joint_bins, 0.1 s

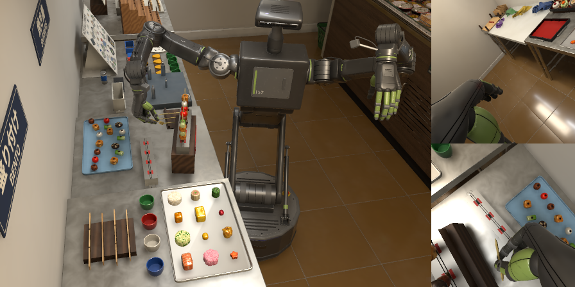R joints 40 114 -40 108 115 -82 63, 287 -464 180, -21 62 -75, 44 -63 -64, 0, tips 15 41 125, 17 55 126, 6 44 70, -9 41 62, -22 40 56. L joints 132 51 -87 85 93 -97 34, 481 290 431, 0 0 -100, -100 0 0, 96, tips 15 12 123, 21 -106 124, 4 -106 125, -13 -107 122, -28 -104 102. Torso joints 343. Base. Camera 1628 -174 1161, -78 -3 -63, -6 100 3

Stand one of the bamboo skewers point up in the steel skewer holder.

134 121 122 122 130 137 107 1 128 128 128 128 128 128 128 128 128 128 128 128 128 128 128 128 128 128 128 128 128 128 255 128 128 128 128 128 128 128 128 128 128 128 128 128 128 128 128 128 128 128
